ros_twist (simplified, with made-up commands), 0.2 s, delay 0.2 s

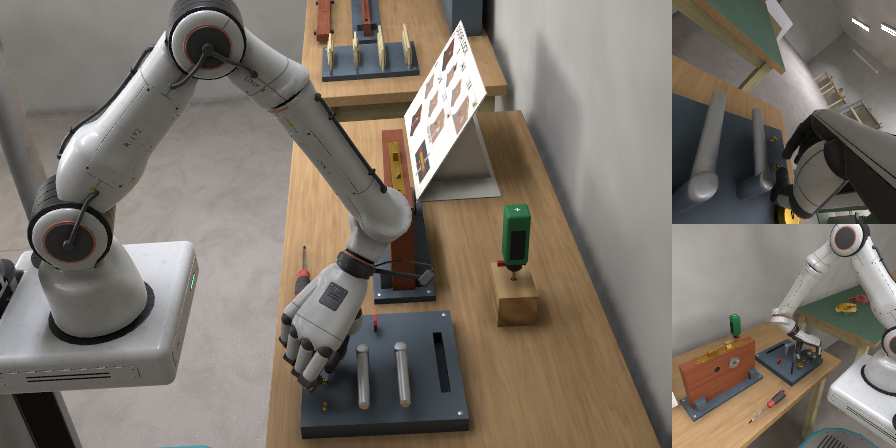R 407 -35 45, -25 3 -97, -52 -85 11, 6, tips 24 47 155, 25 87 157, 9 62 106, -14 57 94, -30 56 85. Base. Camera 503 -978 1021, -4 82 -57, 100 0 -8

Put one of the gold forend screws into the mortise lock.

twist: {linear: {x: 0.001, y: -0.002, z: -0.003}, angular: {x: 0.00, y: 0.00, z: 0.00}}
gripper: {position: 0.000}
thumb: {thumb_x: 0.000, thumb_y: 0.007, thumb_z: 0.000}
index: {index_x: 0.006, index_y: -0.022, index_z: 0.001}
middle: {middle_x: 0.000, middle_y: 0.000, middle_z: 0.000}
ring: {ring_x: 0.000, ring_y: 0.000, ring_z: 0.000}
little: {little_x: 0.000, little_y: 0.000, little_z: 0.000}
cmd_vel: {linear: {x: 0.000, y: 0.000}, angular: {z: 0.00}}
